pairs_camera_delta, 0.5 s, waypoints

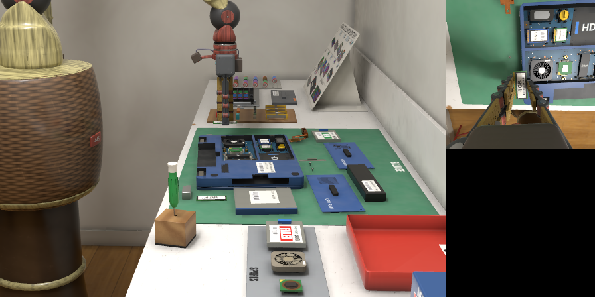R 6 -90 1833, 0 96 27, 2 27 -96, 29. Base. Camera 511, -1 -96 -28

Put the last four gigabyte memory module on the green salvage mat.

position x=-15 y=+10 z=+91 rotation rx=+0.3 ry=-0.6 rz=+0.0 grip=-9 | base forward=+0 left=+0 turn_left=+0.0
